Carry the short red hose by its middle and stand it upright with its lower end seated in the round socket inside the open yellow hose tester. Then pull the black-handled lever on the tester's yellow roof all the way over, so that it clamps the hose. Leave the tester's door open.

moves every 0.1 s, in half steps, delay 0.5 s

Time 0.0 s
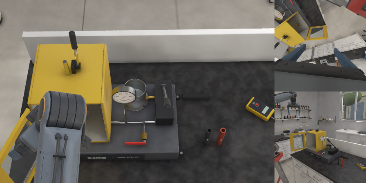C557 R429728359454585524444493417128e456713248

hold
R509510506502500496500
R522524513506498491494
R540542520508496484500
R554558529511494477496
R565568534511494472500
R572572536513492470496
R575574537513490468500
R577574537512490466496
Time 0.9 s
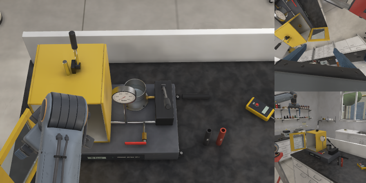C557 R432732361458587526445498416122e455713247

R577572537511490467500
R579570536511490467495
R578572534511488467500
R577570533508488467496
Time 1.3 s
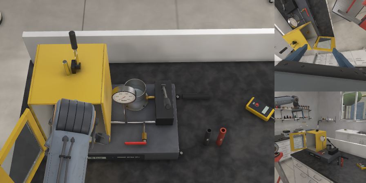C557 R447747369474591532452516414114e455713246

R579570533506488468500
R579570533506486468496
R580570530506484468500
R577568530505484466496
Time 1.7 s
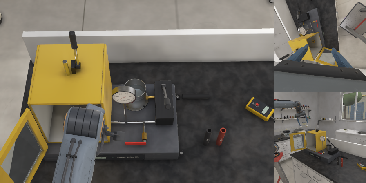C557 R466765378495592539468535412105e454713247

R580568530503484468500
R577568530503482470495
R579568529503482470500
R577568527501482472496
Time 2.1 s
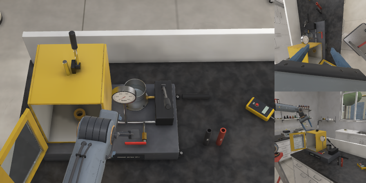C557 R483781385512589543487545411097e454713251

R579570529501480472500
R576568528501480474496
R576568528501478474500
R577570527499478476496
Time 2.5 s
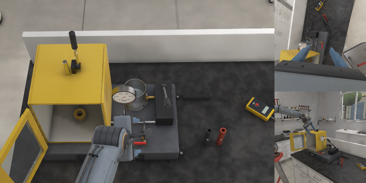C557 R498794391524585547507547412088e455712256

R576570526501478477500
R575570527502478479495
R575568527502476479500
R575570527500476480496
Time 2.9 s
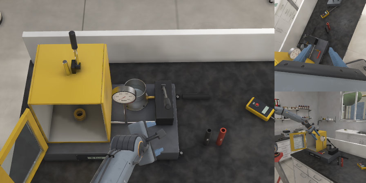C557 R515809397533579552529544415080e458712267

R573570525501476482500
R575570524501476482496
R577570523501474482500
R575568524504474482496
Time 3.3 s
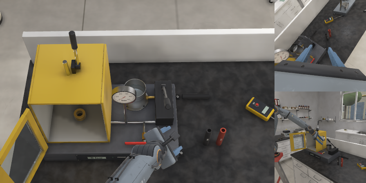C557 R533827404536572559553536423071e469715285

R575572524504474482500
R574572522504474482495
R571572522503474480500
R570574520503474480496
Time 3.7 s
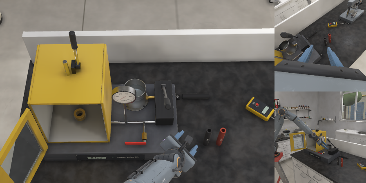C557 R547841409534568565569528433063e478720296

R569576519506472481500
R566572516506472481500
R558564514504476482500
R546552511504482485497
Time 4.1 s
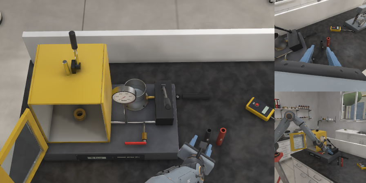C557 R563857414529562573584519450054e495731308

R534538505504486489500
R524528502504490492500
R514516502502494496500
hold
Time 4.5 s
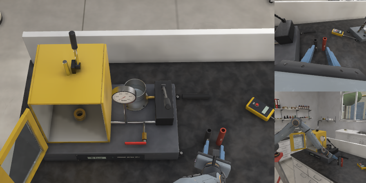C557 R579875419521556580596506472050e517751317

hold
R501502502
R505512514
R510524530
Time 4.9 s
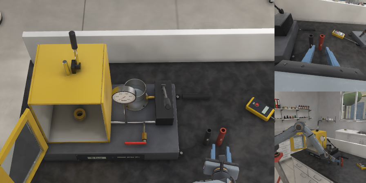C557 R584881420517553583598500480047e523760319

R515538546
R517544557
R518548564
R515544564
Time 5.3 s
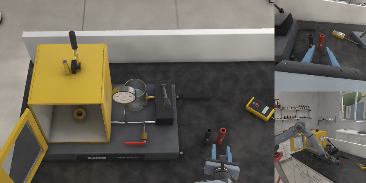C557 R584882420517553583598500480047e524760319

R513538558
R510530547
R509522536
R505514526
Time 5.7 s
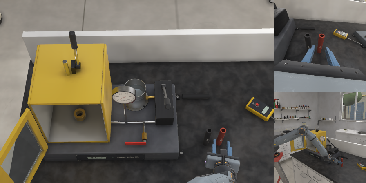C557 R588890431517553583598501480047e526770325

R504508515
hold
hold
R500500497500500500460
